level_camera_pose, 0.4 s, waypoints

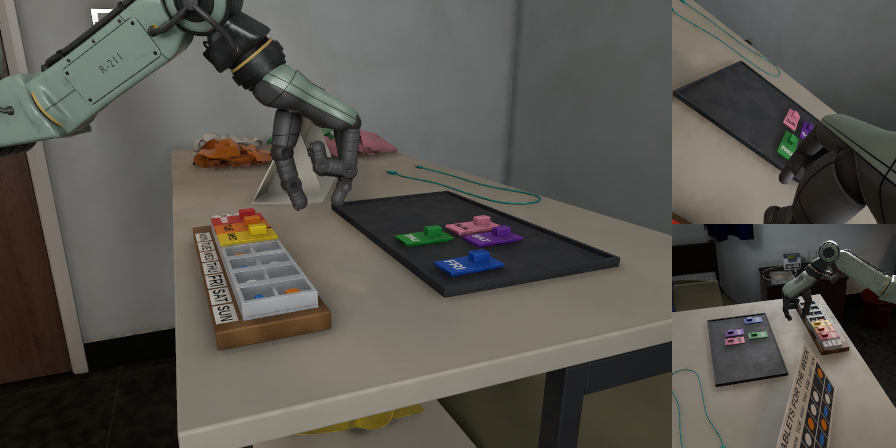R -26 144 614, -1 100 0, 96 1 29, 16, tips 19 31 148, 20 82 150, 9 51 85, -14 48 77. Base. Camera 230, -1 29 96, 100 3 0
R494536404499600500596501529016t500500500i500500500m500500500r500500500 B500500500

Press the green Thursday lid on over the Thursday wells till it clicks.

R533541413500600500595500531016m500502504r500500503
